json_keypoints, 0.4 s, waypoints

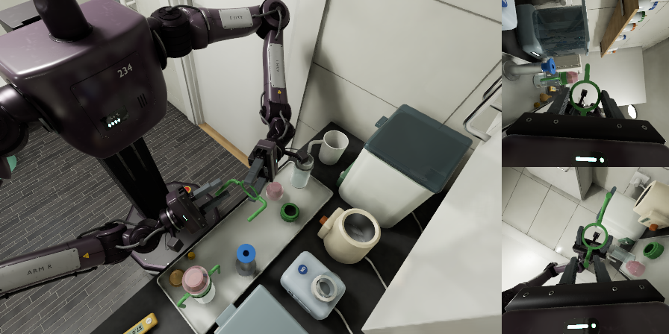R 410 23 204, 35 91 22, 57 -2 -82, 30. L 472 66 215, 24 -97 6, -20 1 98, 59. Base. Camera 654 -191 775, -33 45 -83, 79 62 2
{"right": {"points": [367.9, -86.1, 177.5, 396.1, 23.6, 224.4, 424.4, 22.6, 183.0]}, "left": {"points": [442.8, 182.4, 207.8, 463.8, 66.5, 253.4, 479.6, 65.8, 175.9]}, "base": [0.0, 0.0, 0.000]}

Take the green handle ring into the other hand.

{"right": {"points": [365.2, -100.0, 176.7, 394.0, 9.8, 222.9, 422.2, 8.4, 181.6]}, "left": {"points": [443.5, 187.0, 208.6, 465.1, 70.9, 250.5, 479.5, 70.5, 179.5]}, "base": [-0.1, 0.0, 0.000]}
